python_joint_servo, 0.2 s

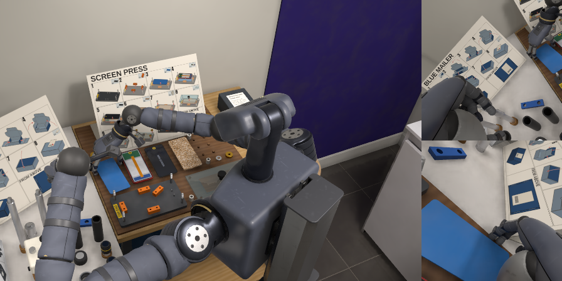R joints 64 10 -62 60 74 -62 -36, 635 36 25, 5 0 -100, 29 96 1, 79, tips 15 0 124, 24 94 125, 6 94 125, -10 40 66, -21 39 60. L joints 128 84 -91 127 97 -85 32, 400 310 321, -1 0 -100, -97 25 0, 14, tips 15 -27 124, 15 -67 125, 6 -43 74, -10 -40 66, -21 -39 60. Torso joints 639. Base. Camera -383 739 1311, 46 -57 -68, -73 -67 7
right.servo_j([1.109, 0.172, -1.077, 1.056, 1.296, -1.080, -0.622])
right.gripper.move(0.079)
right.move_thumb(0.015, 0.000, 0.124)
right.move_index(0.024, 0.094, 0.125)
right.move_middle(0.006, 0.094, 0.125)
right.move_ring(-0.010, 0.040, 0.066)
right.move_little(-0.021, 0.039, 0.060)
left.servo_j([2.231, 1.463, -1.583, 2.225, 1.699, -1.480, 0.553])
left.gripper.move(0.014)
left.move_thumb(0.015, -0.027, 0.124)
left.move_index(0.015, -0.067, 0.125)
left.move_middle(0.006, -0.043, 0.074)
left.move_ring(-0.010, -0.040, 0.066)
left.move_little(-0.021, -0.039, 0.060)
torso.move(0.639)
base.move(0.000, 0.000, 0.000)

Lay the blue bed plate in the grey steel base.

right.servo_j([1.109, 0.173, -1.076, 1.056, 1.297, -1.080, -0.623])
right.gripper.move(0.074)
right.move_thumb(0.015, 0.004, 0.124)
right.move_index(0.024, 0.090, 0.125)
right.move_middle(0.006, 0.090, 0.125)
left.move_thumb(0.015, -0.026, 0.124)
left.move_middle(0.006, -0.043, 0.073)
left.move_little(-0.021, -0.039, 0.059)
